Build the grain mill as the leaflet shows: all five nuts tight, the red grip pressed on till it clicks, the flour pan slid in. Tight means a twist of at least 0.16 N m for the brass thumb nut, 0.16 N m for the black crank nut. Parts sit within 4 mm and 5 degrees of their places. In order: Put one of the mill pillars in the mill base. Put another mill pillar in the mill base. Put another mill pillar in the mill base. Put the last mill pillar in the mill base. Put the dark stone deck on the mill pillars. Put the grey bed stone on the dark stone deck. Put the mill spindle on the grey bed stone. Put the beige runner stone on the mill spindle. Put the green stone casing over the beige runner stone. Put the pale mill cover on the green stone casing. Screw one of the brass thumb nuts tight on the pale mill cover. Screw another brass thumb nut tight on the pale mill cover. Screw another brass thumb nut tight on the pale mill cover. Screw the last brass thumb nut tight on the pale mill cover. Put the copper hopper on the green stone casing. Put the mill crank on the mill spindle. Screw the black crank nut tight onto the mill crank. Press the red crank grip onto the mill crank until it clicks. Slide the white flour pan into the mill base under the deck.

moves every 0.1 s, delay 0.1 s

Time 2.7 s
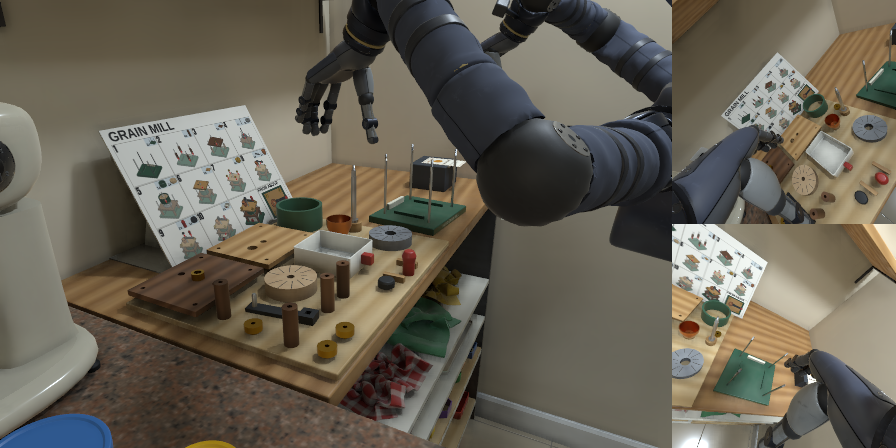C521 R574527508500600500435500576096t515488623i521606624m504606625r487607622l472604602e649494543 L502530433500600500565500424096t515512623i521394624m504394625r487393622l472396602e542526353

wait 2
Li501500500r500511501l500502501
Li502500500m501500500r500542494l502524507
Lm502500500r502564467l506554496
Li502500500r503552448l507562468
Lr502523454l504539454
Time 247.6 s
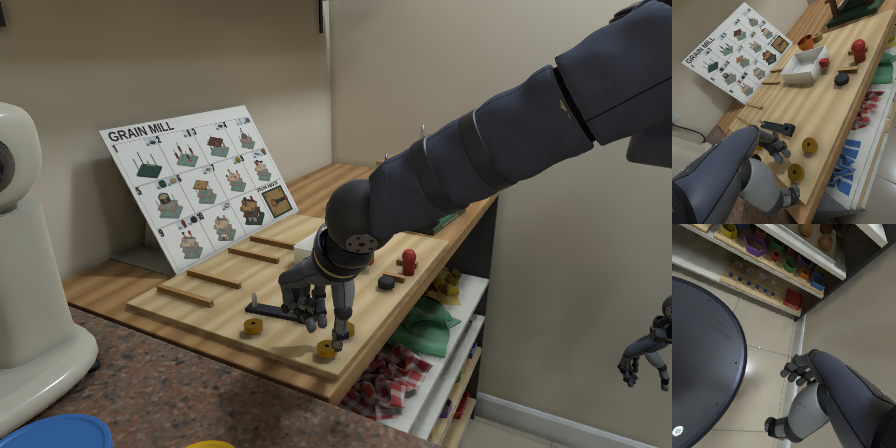C521 R694704498524593471440537571060t515509625i521584626m504585625r488585622l472587609e716576472 L494587385500600500550500414039t515481624i524426625m506426625r490460566l479461559e564496336

L500511503
L500514503
L500512502
L500507500
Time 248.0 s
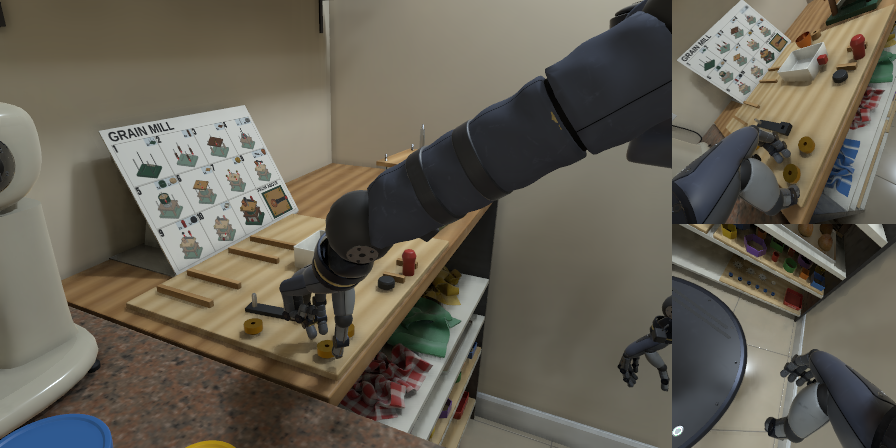C521 R694704498524593471440537571060t515509625i521584626m504585625r488585622l472587609e716576472 L494591386500600500550500414039t515481624i524426625m506426625r490460566l479461559e562498336

hold
L500500500
hold
Lt500496500i500504500m500504500
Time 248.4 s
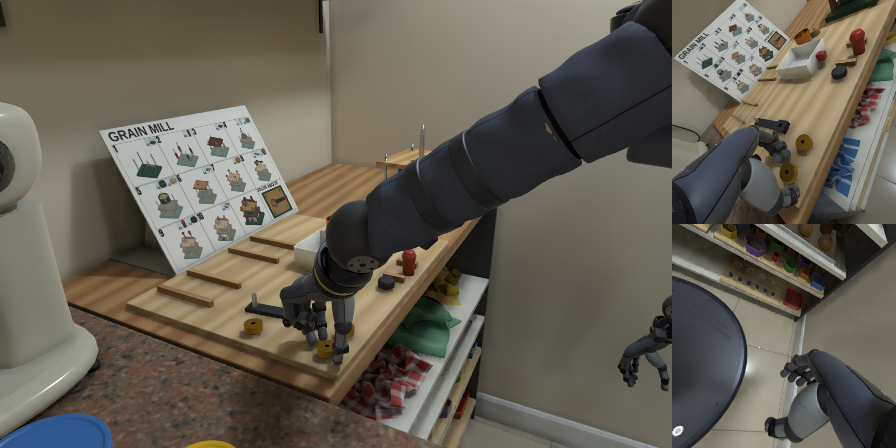C521 R694704498524593471440537571060t515509625i521584626m504585625r488585622l472587609e716576472 L494593386500600500550500414039t515481624i524426625m506426625r490460566l479461559e562499337

Lt500488500i500512500m500512500
hold
Lt500498500i500501500m500501500
Lt501493498i499502499m500503498r500499498l500500499
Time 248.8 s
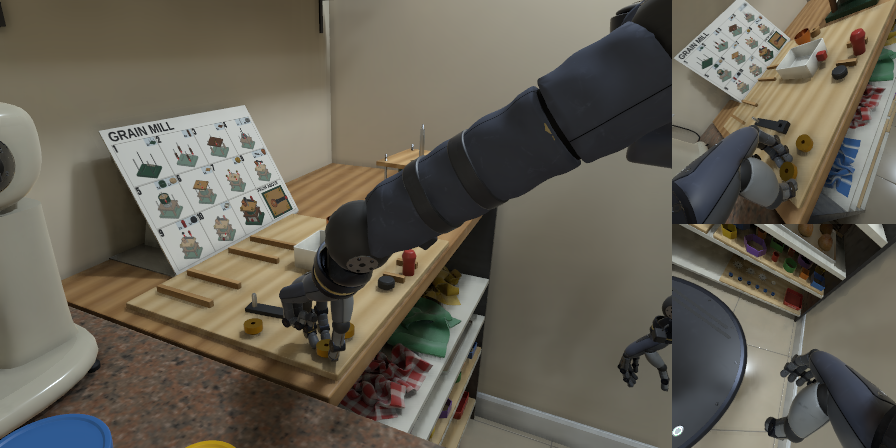C521 R694704498524593471440537571060t515509625i521584626m504585625r488585622l472587609e716576472 L494593386500600500550500414022t515472624i524436626m506435626r490460566l479461559e562499337

Lt501486496i499505498m500506497r500500497l501500497
Lt502483495i499509498m499509497
Lt501485496r500500497
Lr500500497l501500498
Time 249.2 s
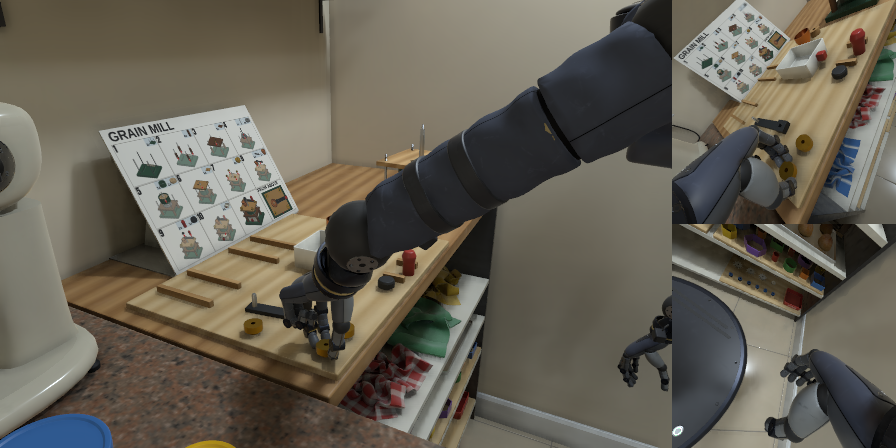C521 R694704498524593471440537571060t515509625i521584626m504585625r488585622l472587609e716576472 L494593386500600500550500414020t516470624i524436625m506435625r490460563l479461557e562499337

Lm500508497l501500498
Lr500500497l500500498
Ll500500498
L500499500
L500495500r500499498l500499498
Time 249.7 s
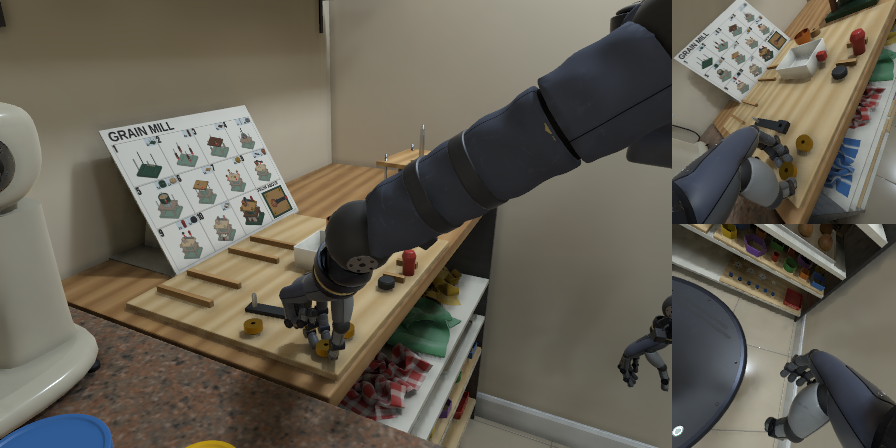C521 R694704498524593471440537571060t515509625i521584626m504585625r488585622l472587609e716576472 L494593386500600500550500414019t515470624i524436625m506435625r490460560l479461554e562499337

L501490500
L501484500
L500479500t500485496r500499499l500499499
L500478501
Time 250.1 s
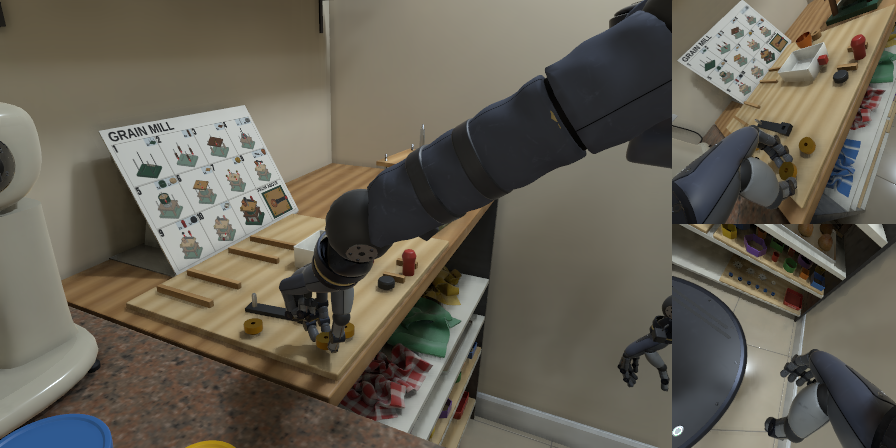C521 R694704498524593471440537571060t515509625i521584626m504585625r488585622l472587609e716576472 L494590386500600500550500414019t515470624i524436625m506435625r490459558l479460552e563497336

L500482500
L500490500r499499499l500499499
hold
hold
